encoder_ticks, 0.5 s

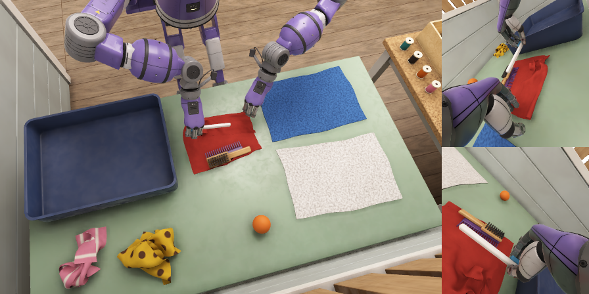R joints 136 31 -123 118 53 -73 97, 509 -108 109, -1 -18 -98, 100 -4 0, 16, tips 16 32 124, 21 63 125, 5 63 125, -12 58 122. L joints 104 61 -96 124 55 -45 30, 446 123 58, 0 0 -100, -72 70 0, 33, tips 15 -23 125, 21 -71 126, 4 -71 125, -13 -72 122. Torso joints 405. Base. Camera 955 -135 1040, -36 10 -93, 25 97 1
3591,2403,651,3395,2651,1213,3148,16,16,32,124,21,63,125,5,63,125,-12,58,122,3226,2740,953,3462,2676,1538,2394,33,15,-23,125,21,-71,126,4,-71,125,-13,-72,122,405,0,0,2048

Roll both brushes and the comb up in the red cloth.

3512,2402,658,3252,2600,1428,3083,1,17,55,115,20,46,119,5,54,121,-12,58,122,3248,2796,974,3544,2672,1487,2451,33,15,-22,125,21,-71,126,4,-71,125,-13,-72,122,405,0,0,2048
